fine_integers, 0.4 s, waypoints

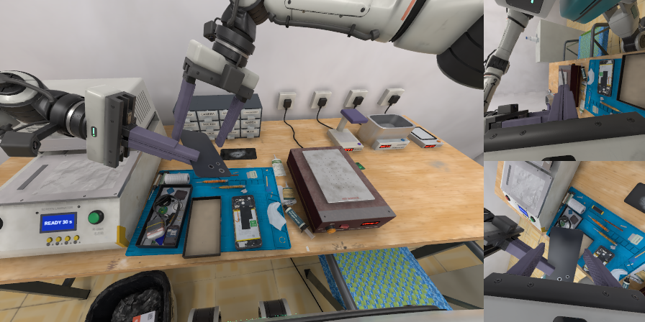R 447 61 263, -20 44 -87, 34 -81 -49, 92. L 383 71 267, -14 -90 -42, -19 44 -88, 0. Base. Head -5 46. Camera 151 -7 487, 69 -6 -72, -9 -100 0
44733,6129,26337,-25880,-5257,1530,9231,38302,7119,26686,1228,-24695,15481,0,0,0,0,-863,7988

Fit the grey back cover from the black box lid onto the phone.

44584,6288,25995,-25879,-5262,1517,8931,38281,7118,26704,1225,-24695,15485,8,-6,2,3,-863,7984
